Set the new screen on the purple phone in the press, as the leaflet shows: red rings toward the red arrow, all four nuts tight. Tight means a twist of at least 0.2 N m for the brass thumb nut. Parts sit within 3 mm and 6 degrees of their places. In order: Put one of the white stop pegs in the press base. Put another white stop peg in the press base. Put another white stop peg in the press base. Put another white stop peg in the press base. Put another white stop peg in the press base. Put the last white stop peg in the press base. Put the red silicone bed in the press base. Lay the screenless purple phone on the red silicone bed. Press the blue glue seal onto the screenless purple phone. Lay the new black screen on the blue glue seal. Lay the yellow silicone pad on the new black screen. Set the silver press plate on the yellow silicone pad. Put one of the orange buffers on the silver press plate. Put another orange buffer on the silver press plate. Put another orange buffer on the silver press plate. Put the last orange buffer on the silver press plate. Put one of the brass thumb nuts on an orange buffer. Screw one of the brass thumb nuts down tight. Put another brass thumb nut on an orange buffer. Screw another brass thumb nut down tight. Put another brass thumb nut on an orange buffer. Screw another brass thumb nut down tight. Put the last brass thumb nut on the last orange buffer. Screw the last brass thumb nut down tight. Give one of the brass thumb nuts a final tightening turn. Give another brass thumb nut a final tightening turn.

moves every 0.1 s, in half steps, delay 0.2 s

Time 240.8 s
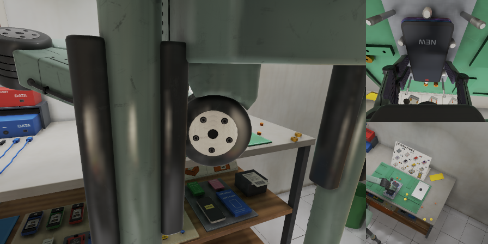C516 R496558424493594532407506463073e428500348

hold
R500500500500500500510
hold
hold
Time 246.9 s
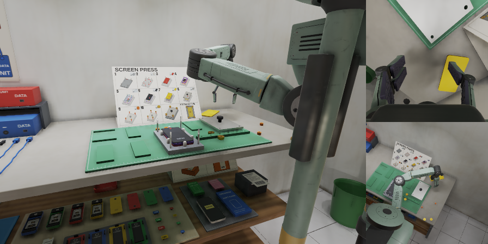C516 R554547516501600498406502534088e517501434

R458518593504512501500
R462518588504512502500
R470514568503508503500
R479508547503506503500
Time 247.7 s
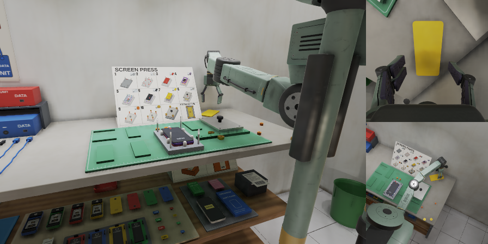C516 R542553544501600499411501545088e543507455

R499518497
R496540494
R495554491
R497556492
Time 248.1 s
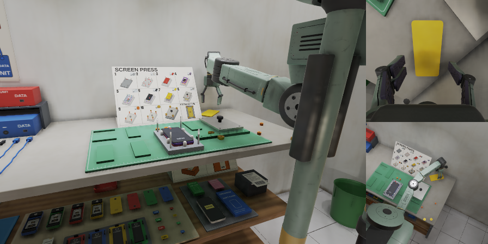C516 R542556543500600500411500545088e542508454

R498550495
R498540499
R500520500
hold
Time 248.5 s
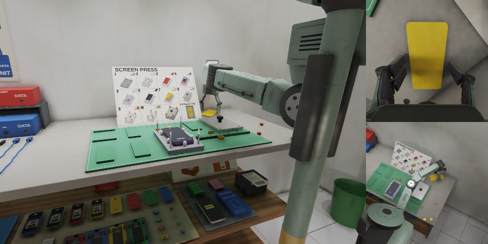C516 R541566542500600500411500545088e536513452

hold
R500500500500500500482
hold
hold
hold
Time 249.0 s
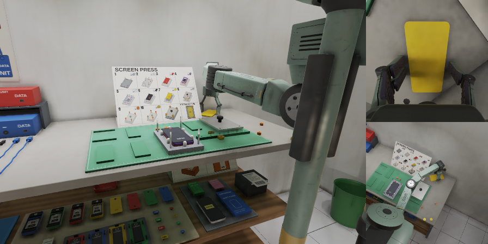C516 R541568542500600500411500545088e536514452

hold
hold
hold
R500500500500500500495
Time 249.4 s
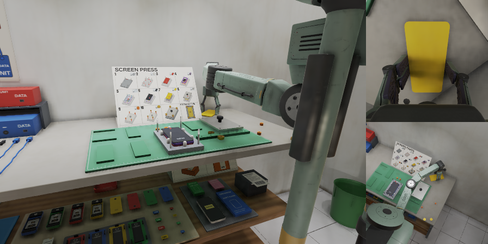C516 R541568542500600500411500545074e536514452

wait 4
R500480500
R501458492500498500500
R508444464500492500500
R514446434500488500500
R517456410498484499500
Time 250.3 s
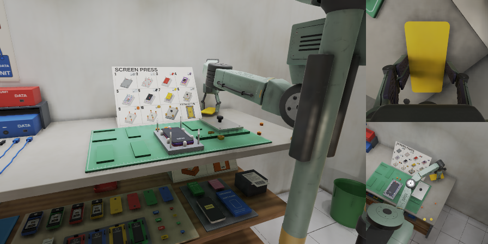C516 R542563541500600500410500544074e536512452

R521466401499482497500
R523472395497482497500
R520472396496482498500
R518472393496480498500e447484429
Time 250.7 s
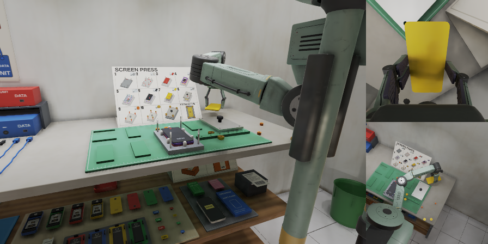C516 R545554523499600501406499533074e520506438

R510474390496480499500e448490425
R499476392496480499500e452486420
R487478393498480499500
R475480397498480499500
